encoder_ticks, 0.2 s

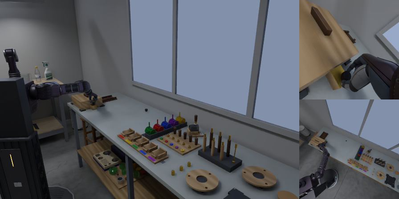R joints 83 41 -99 61 57 -58 69, 652 -331 74, 0 0 -100, 82 -57 0, 16, tips 13 19 104, 12 59 105, 5 38 58, -8 34 53, -18 34 47. Torso joints 642. Base. Camera -1334 -833 732, 95 -2 -31, -3 -100 -2
2994,2520,919,2747,2691,1393,2837,16,13,19,104,12,59,105,5,38,58,-8,34,53,-18,34,47,642,0,0,2048

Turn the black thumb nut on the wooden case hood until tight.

2994,2519,919,2746,2692,1392,2836,18,3,19,104,21,59,105,5,38,58,-8,34,53,-18,34,47,642,0,0,2048
